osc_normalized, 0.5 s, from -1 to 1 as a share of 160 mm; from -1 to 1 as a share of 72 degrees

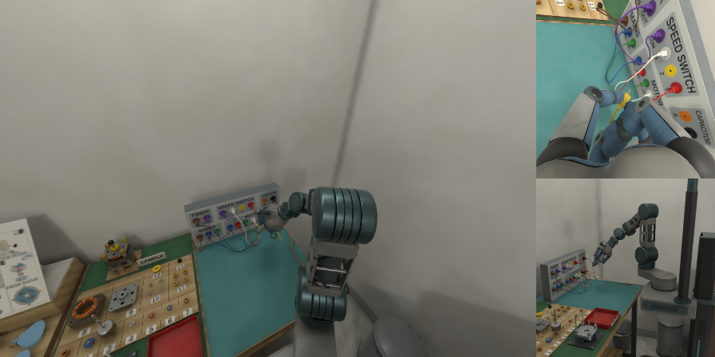R 551 -76 193, 55 37 -74, 55 -83 -1, 7, tips 0 -17 158, -23 0 94, 0 9 157, 17 0 122. Base. Camera 22 126 762, 79 -35 -51, -41 -91 0

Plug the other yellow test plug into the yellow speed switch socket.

[0.369, 0.128, 0.053, 0.011, -0.032, -0.343, 1.00, 0.000, 0.000, 0.000, 0.000, 0.000, 0.000, 0.000, 0.000, 0.000, 0.000, 0.000, 0.000, 0.000, 0.000, 0.000]
